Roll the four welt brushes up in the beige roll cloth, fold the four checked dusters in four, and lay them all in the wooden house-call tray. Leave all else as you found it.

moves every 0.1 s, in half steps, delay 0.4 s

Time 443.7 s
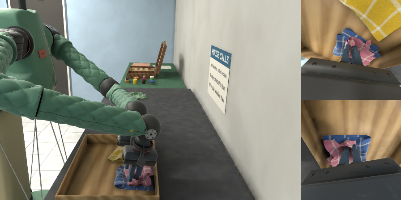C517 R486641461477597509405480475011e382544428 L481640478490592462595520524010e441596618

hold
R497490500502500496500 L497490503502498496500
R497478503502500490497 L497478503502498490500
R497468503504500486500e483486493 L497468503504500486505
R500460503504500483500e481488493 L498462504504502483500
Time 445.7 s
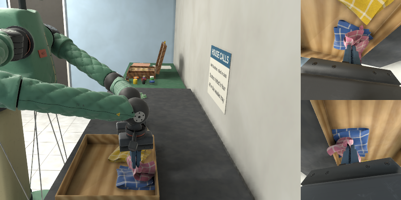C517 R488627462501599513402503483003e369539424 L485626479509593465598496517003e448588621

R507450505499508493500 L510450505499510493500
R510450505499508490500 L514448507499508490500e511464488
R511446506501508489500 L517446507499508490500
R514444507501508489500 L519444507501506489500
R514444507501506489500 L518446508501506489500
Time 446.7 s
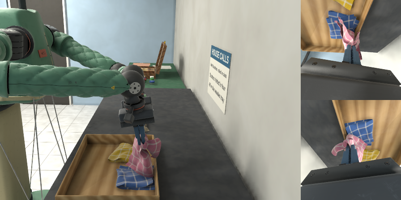C517 R494603463518598511402518496003e362535422 L493602481519591463598481504003e455574624

hold
hold
hold
hold
hold
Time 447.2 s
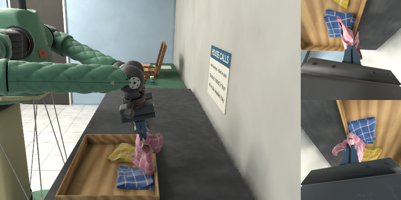C517 R495601463520597511402520497003e362535422 L494600481520591463598479503003e455573624

hold
hold
hold
hold
hold
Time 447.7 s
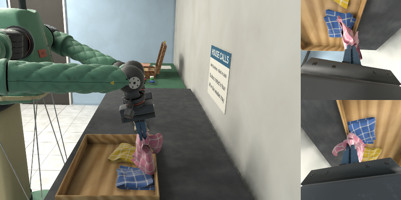C517 R494601463520597511402520497003e362535422 L494600482521591463598479503003e455573624

hold
hold
hold
hold
hold
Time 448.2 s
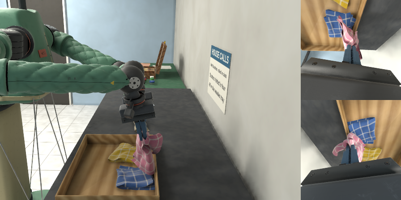C517 R494601463520597511402520497003e362535422 L494600482520591463598479503003e455573624

R500466506 L500466506
R502438509 L501438507
R503428513 L502426511
R506436516 L506438516
R510460521 L511460522
R516484528e538496507 L515484529e505492506
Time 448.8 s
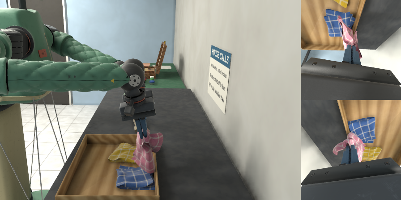C517 R495596464520597511402520497003e362534422 L494595482521591463598479503003e456570624

R524496540 L523496541e510496518
R531496550502500499500 L531498550503500500500
R534496563 L538496562
R539496569503500497500 L539496569502500499500
R543496577504500499500 L543496577503500497500
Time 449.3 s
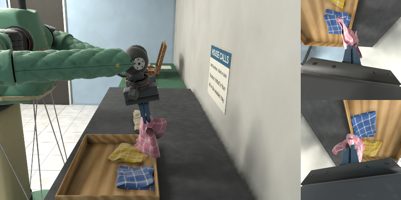C517 R499587470520597511402520497003e368533423 L498586488521591463598479503003e459566629

R547496581504500499500e579504527 L547496581504500499500
R551496586503500497500e586498532 L551496586504500499500
R554496586503500497500 L553498589504500499500
R552496584503500497500 L552498587503500497500
R551494586503500497500 L552496587503500497500
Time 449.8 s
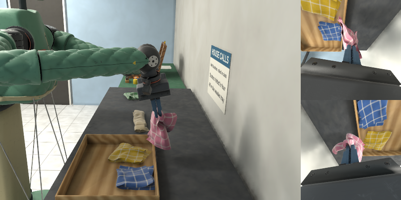C517 R510588488520597514402521497003e383533428 L510586506522591466598478502003e464567644

R547494581503500497500 L548496583503500497500
R546496577503500497500 L547496578503498497500e507492542
R544498575505500496500 L546498577503498497500
R546500577503500495500e572504546 L547500578505500496500
R547504581502500493500 L548506583505500496500
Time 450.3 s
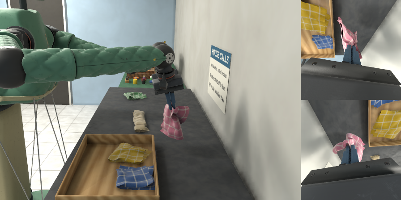C517 R524588510522596517403523498003e402534437 L524587528523592468597476502003e467568661

R551506586502500493500 L552508587503500495500
R553510592503500492500 L554512593502500493500
R553514592503500492500 L554514593503500492500
R556516592503500492500e575518568 L556516595503500492500
R555516590502500490500e569516567 L555516590502500490500
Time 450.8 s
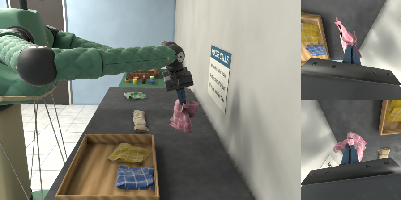C517 R538589531526595520404527498003e419534448 L538588549526592471596473502003e468567676

R552516587502500490500e565522568 L553518589502498490500
R548518583502500490500e563522570 L551518586505498490500
R544516575502500490500 L547516578503500492500e495502531
R542516570502500490500 L542518572503500492500e495502528
R537512561502500490500 L537512564501500492500
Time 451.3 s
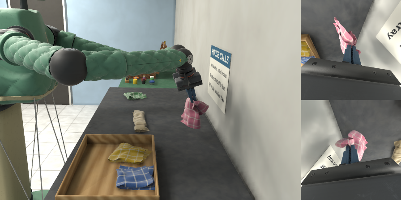C517 R553594554532592522406533499003e435538463 L553594573533590473594466501003e467569692

R529514552502500493500 L529514554502500493500
R523508541502500493500 L524508543
R516502528 L515504529502500496500
R507500515 L507502518
hold
